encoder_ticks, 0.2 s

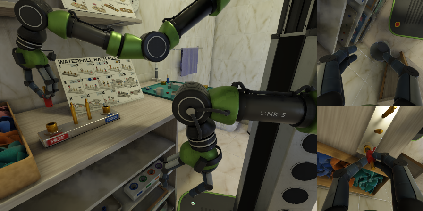R joints -32 49 63 -17 -80 -153, 675 124 175, -8 -1 -100, -100 -6 8, 11, tips 0 -14 145, 12 14 146, -12 14 146. L joints 0 -44 136 0 -110 0, 210 221 -28, 38 -1 -93, -93 0 -38, 60, tips 0 39 145, 12 -38 146, -12 -38 146. Torso joints 607. Base. Camera 190 518 314, 21 -91 -36, -98 -22 -2
1680,2605,2764,1856,1134,306,11,0,-14,145,12,14,146,-12,14,146,2048,1547,3593,2049,801,2046,60,0,39,145,12,-38,146,-12,-38,146,607,0,0,2048

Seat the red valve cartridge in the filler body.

1673,2603,2683,1859,1229,319,0,0,0,139,12,2,141,-12,1,142,2046,1547,3593,2049,801,2048,60,0,39,145,12,-39,147,-12,-39,147,607,0,0,2048
